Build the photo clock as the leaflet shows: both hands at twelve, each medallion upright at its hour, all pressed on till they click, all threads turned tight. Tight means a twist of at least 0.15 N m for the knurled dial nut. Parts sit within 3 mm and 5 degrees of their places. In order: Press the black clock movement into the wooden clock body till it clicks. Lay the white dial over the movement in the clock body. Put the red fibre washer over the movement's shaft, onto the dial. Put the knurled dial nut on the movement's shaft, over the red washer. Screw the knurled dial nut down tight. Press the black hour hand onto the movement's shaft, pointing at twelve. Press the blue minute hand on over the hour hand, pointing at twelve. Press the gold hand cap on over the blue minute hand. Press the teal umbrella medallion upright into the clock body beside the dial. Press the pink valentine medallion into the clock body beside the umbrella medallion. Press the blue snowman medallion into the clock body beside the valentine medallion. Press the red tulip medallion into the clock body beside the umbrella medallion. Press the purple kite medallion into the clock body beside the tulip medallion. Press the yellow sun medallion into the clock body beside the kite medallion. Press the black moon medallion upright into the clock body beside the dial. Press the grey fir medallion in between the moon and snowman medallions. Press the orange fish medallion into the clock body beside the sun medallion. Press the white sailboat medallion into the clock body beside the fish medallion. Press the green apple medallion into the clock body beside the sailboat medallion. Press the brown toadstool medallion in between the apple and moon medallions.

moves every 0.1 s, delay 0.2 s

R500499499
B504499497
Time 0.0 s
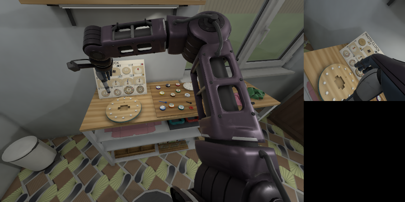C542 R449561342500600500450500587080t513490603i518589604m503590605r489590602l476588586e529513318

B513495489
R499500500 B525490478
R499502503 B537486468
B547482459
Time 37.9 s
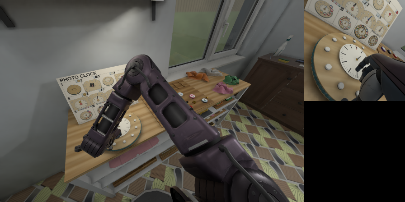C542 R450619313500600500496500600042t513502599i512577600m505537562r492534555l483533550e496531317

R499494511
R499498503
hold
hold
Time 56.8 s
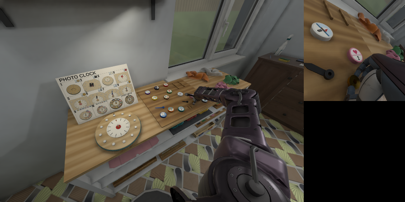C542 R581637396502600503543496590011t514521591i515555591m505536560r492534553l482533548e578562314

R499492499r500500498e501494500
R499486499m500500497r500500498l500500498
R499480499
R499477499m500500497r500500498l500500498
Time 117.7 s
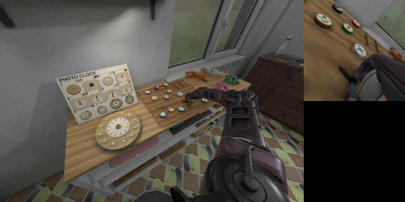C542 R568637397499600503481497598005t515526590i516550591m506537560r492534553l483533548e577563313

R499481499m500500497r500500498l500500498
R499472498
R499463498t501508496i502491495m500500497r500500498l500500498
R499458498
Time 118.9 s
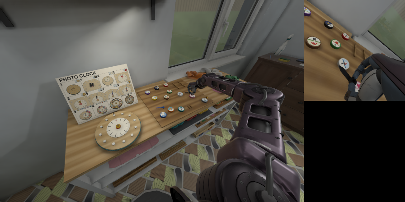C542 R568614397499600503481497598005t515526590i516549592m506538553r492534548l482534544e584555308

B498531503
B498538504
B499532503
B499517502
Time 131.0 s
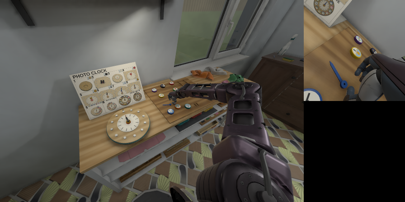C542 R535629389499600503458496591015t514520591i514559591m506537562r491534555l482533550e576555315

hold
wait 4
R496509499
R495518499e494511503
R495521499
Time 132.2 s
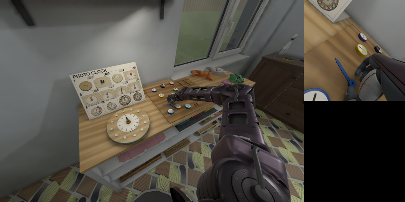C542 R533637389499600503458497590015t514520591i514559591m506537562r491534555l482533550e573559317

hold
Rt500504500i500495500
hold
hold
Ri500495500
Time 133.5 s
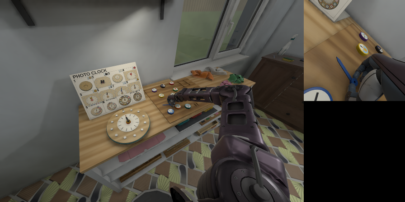C542 R533637389498600503458496591005t514525590i515550591m506537562r491534555l482533550e573559317

R499499499t501508497i502492496m500500497l501501498
R499497499m500500497r500500498l501500498
R499492499t501508497r500500498l500500498
R499485499m500500497r500500498l500500498
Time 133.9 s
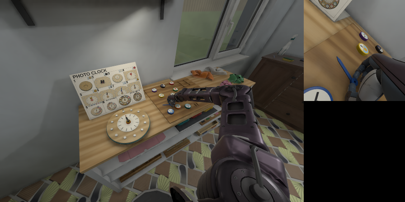C542 R533637389499600503458497591004t515526590i516549591m506537557r492534552l483533547e573559317

R499480499
R499477499i500492496m500500498r500500498l500500498
R500478499
R500485499m500501498r500501498l500501498
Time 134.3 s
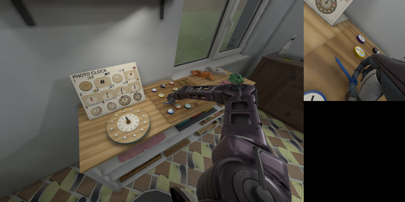C542 R533629389499600503458496591004t515526590i516549591m506537555r492533550l482533545e576557315

R499493498
hold
R499499499
Rr500501499l500501499
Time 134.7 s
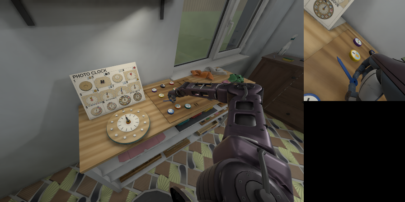C542 R533626389499600503458496591005t515526590i515549591m506538553r492535548l482534543e577556315

hold
R494499496500502500500
R485497490500506500500
R472495481500512500500
R459492473500518500500
R449490468500522500500e482497513
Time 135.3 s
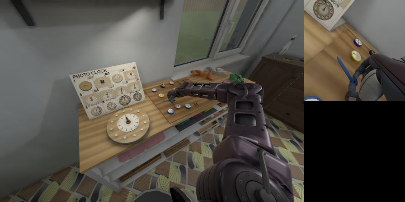C542 R530626386499600503462497593005t515526590i515549591m506538553r492535547l482535542e577556315

R442490466501525500500e470496520
R440491464501526500500
R440492463500527500500
R441492462499526500500
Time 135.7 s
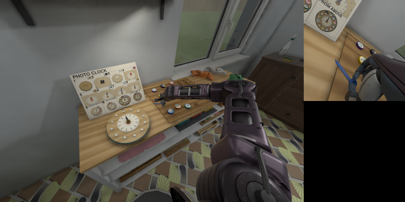C542 R510622374500600504491496600005t515526590i515549591m506538553r492535547l482535542e567554321

R439492462499526500500
R439493462499526500500e404451513
R440494463500527499500e395446501
R445496465500526499500e403462488
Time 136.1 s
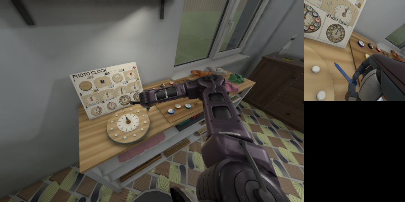C542 R487620360500600503526497597004t515526590i515549591m506538553r492535547l482535542e538547329

R450499467500523500500e416479481
R461503474500518500500e435489479
R475509483500511500500e457500485
R487510492500506500500e479504492
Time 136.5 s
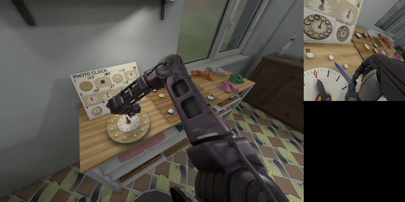C542 R467619347502600503555496583005t515526591i515549591m506538553r492535547l482535542e506537323

hold
R499501498
hold
hold
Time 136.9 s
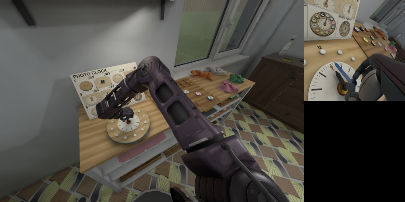C542 R463622344502600503562496578005t515526591i515549591m506538553r492535547l482535542e500538321

R500500499503499504500
R501500499507499508500
R501499498510499511500
R501499497511499511500
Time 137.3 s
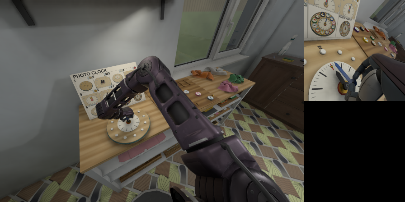C542 R463622344499600505561496579005t515526591i515549591m506538553r492535547l482535542e501537322

R501499498510498510500
R501500498509498509500
R500500499506499506500
hold
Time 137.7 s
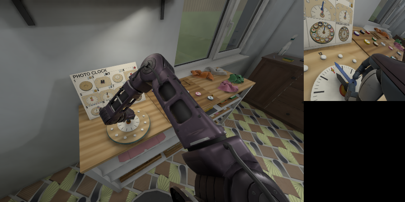C542 R463622344485597519560494579005t515526591i515549591m506538553r492535547l482535542e504536322

R500499499
hold
hold
R500502498500501500500
R499503498
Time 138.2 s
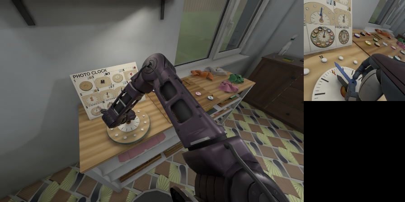C542 R462622344481596522560494579005t515526591i515549591m506538553r492535547l482535542e504536322

R499503498
Rt500509495r500501500
R501501500
R501502500
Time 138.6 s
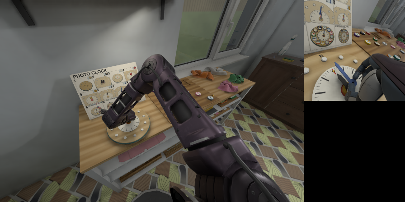C542 R462623344481596522561494579005t515526591i515549591m506538553r492535547l482535542e503537322

R501502500
R500502499
hold
hold
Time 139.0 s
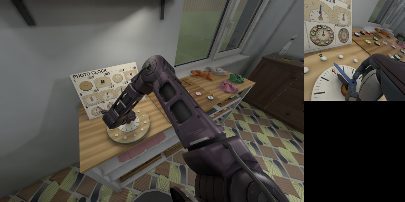C542 R463624344481596522561494579005t514526590i515549591m506538553r492536547l482535542e504538323

hold
R499500499
hold
hold
R500500499
hold
R500500499
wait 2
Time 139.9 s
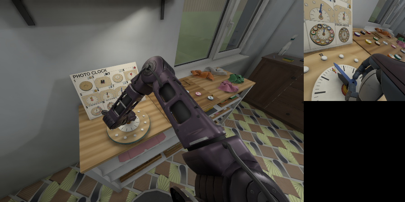C542 R463625345481596522561494579005t514526590i515549591m506538553r492536547l482535542e503538323

R499501499
R499502499
R499502498
R500502499
R500502499
hold
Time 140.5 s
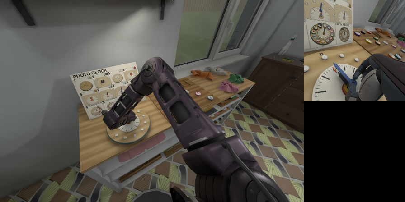C542 R462626344481596522561494579005t514526590i515549592m506538553r492536547l482535542e503539323

hold
hold
hold
R500500499
Re496498498
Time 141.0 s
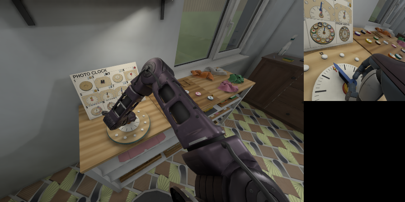C542 R463626345481596522561494579005t514526590i515549592m506538553r492536547l482535542e503539323

hold
R500500499
hold
hold
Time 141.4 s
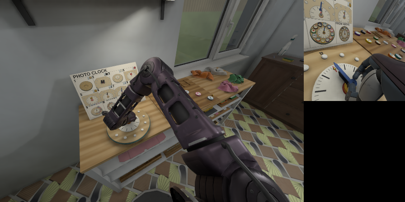C542 R463626345481596522561494579005t514526590i515549592m506538553r492536547l482535542e502539323

Rt501505498i501496498
Rt499500500i500499500
Rt500498500i500502500
R500500499t499495500i499505500
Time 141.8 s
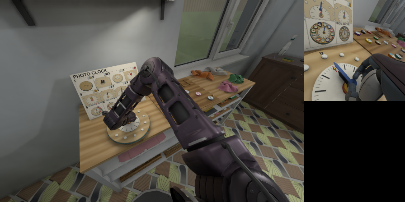C542 R463626345481596522561494579005t515526590i515549592m506538553r492536547l482535542e502539323

Rt500493500i499509500m500499502r500500501l500500501
Rt500497500i499507500m500500505r500499504l500499503
Rm500500505r500499503l501498505
Rm500500505r500498505l500499503
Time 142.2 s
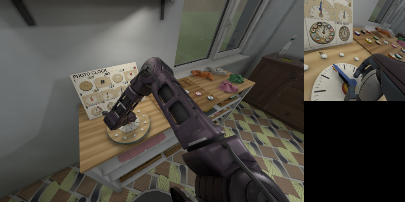C542 R463626344481596522561494579014t514520590i514557592m506537555r492536549l482535543e502539322

R499499499499500499500m500499504r500500503
R499499499497500497500m500499504r499500503l501499502
R499499499495501494500r500500502l501499503
R500500499491501490500
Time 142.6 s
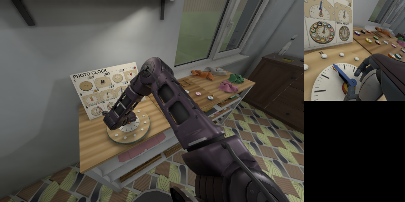C542 R463626344483596520561494579013t514521590i514558592m506536561r492535553l482533547e502539322

R500500499489501487500
R499500499488501487500r500499501l500500501
R499499499490501490500
hold
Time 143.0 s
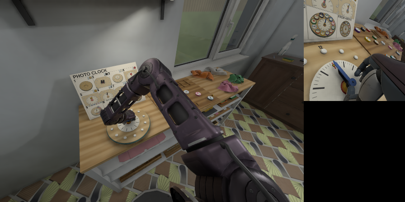C542 R463627344498600508561495579013t514521590i514558592m506536562r492534555l482533549e500540322

hold
hold
R499500499t500505500i500495500
hold
Ri500495500
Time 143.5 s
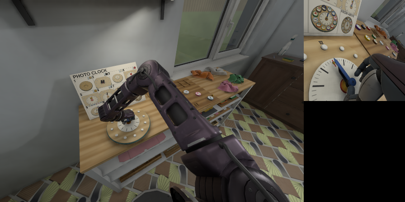C542 R463627344502600503561497579012t514522590i514557592m506536562r492533555l482533550e499541322

Ri500495500
Ri500495500
Rt500497500i501495500
Rt500498500i500499499
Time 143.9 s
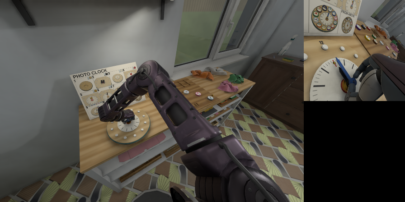C542 R463627344502600503561497579005t514525590i515551592m506536562r492533555l482533550e499541322

R500500498t501510496i502491494m500500499r500501499l500500499
R500501498t503521490i504483487m500500497r500500498l500500498
R499502498t504526484i506478481r500500497
Rm500500497l501500498
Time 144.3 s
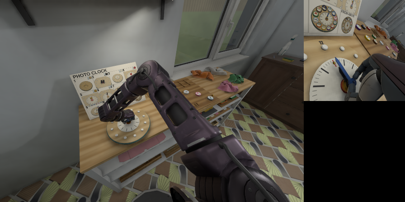C542 R463627344502600503561497579004t514526590i515549591m506536561r492534555l482533549e499541322

R500503499t504526483i506476481m500500497r500500498l501501498
Ri506476480r500500498
Rm500500497r500500498l500500498
hold
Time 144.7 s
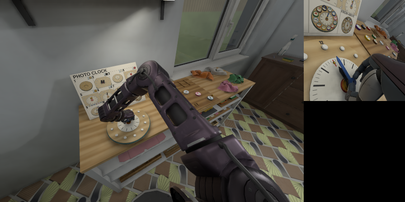C542 R463627344502600503561496579004t515527591i515549592m506536557r492534552l483533547e499541322

Rt503525482m500500497r500500498l500500498
hold
R500503500500498499500
R500503499500495499500m500501499r500501498l500501499
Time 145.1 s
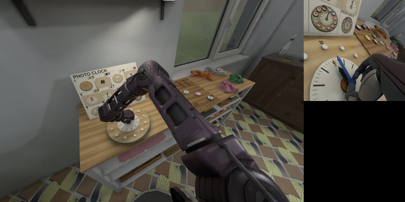C542 R463627344502600503561496579003t515527591i515550592m506536554r492533550l482533545e499541322

R500503499500495500500
hold
hold
R500505499r499501499l500501499
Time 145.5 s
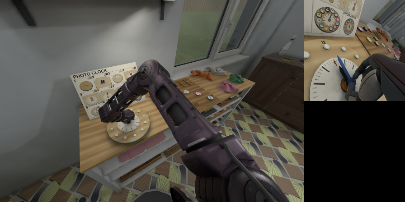C542 R463627344502600503557496582004t515527591i515550592m506537553r492534548l482534544e500540322

R500507500
R500508500
R500509500
hold
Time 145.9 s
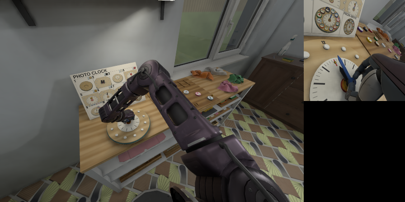C542 R463627345502600504557496582004t515527590i515550592m506537553r491535547l482535543e500541323

R500508500499499499500
R500505500
R500502500
hold
hold
